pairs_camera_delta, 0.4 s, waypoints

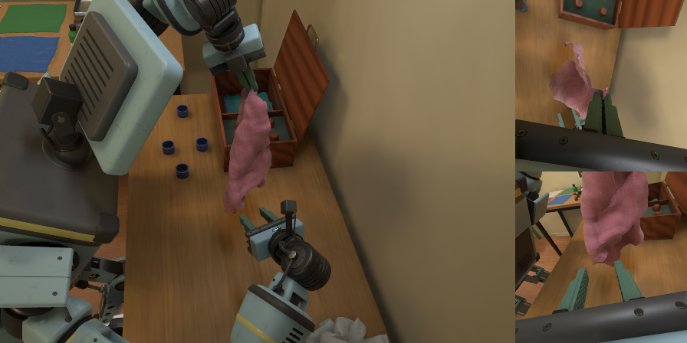R -8 101 900, -46 -34 82, 88 -31 36, 40. L -14 -180 846, 32 55 77, 94 -29 -18, 2. Base. Camera 959, 7 -66 -74

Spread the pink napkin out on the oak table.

R: position x=+0 y=+0 z=+0 | L: position x=+0 y=+0 z=+0 rotation rx=-10.3 ry=-17.4 rz=-24.6 grip=+1 | base forward=+0 left=+0 turn_left=+0.0
